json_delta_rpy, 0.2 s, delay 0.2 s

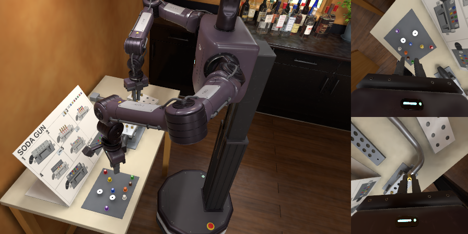R 395 -124 1005, 0 0 -100, -87 -49 0, 11. L 445 321 1016, 0 0 -100, 49 -87 0, 25. Base. Camera 314 929 1812, -9 -75 -66, -100 5 9

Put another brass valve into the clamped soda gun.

{"right": {"position": {"x": -1.0, "y": 35.4, "z": -3.7}, "grip": 0.00}, "left": {"position": {"x": 0.1, "y": 0.3, "z": -0.1}}}
